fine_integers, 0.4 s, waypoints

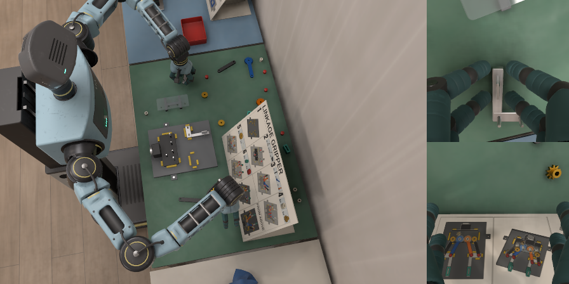R 471 -352 111, 0 0 -100, 0 100 0, 112, tips 19 -66 131, 19 66 131, -19 66 131, -19 -66 131. L 398 228 38, 0 0 -100, -94 35 1, 14, tips 19 15 131, 19 -15 131, -19 -15 131, -19 15 131. Base. Camera 396 -600 1371, 5 36 -93, 98 -18 -2
47120,-35205,11090,9,-31396,6,11170,1858,-6587,13115,1857,6572,13120,-1857,6571,13121,-1857,-6573,13120,39758,22848,3758,17951,-25762,-96,1392,1858,1528,13086,1857,-1484,13086,-1857,-1507,13122,-1857,1507,13117,0,0,0

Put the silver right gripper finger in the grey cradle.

47204,-35298,11038,9,-31405,10,11170,1858,-6583,13116,1857,6567,13123,-1857,6567,13123,-1857,-6566,13123,39800,22850,2549,17957,-25772,-65,1404,1858,1531,13083,1857,-1490,13072,-1857,-1526,13165,-1857,1475,13107,34,-38,6
